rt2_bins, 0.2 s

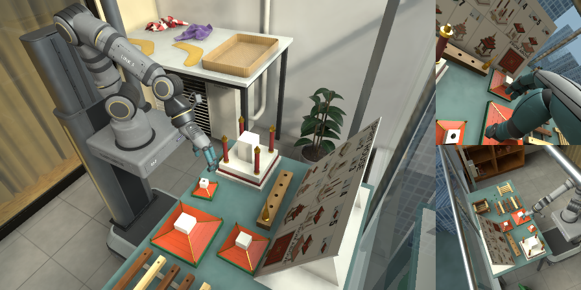R 426 -67 174, -1 0 -100, 93 -36 -1, 57, tips 13 5 105, 18 74 105, 3 74 105. Camera 784 -498 708, -44 62 -66, 85 52 -8

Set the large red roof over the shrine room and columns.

0 130 105 115 129 127 147 74 128 128 128 128 128 128 128 128 128
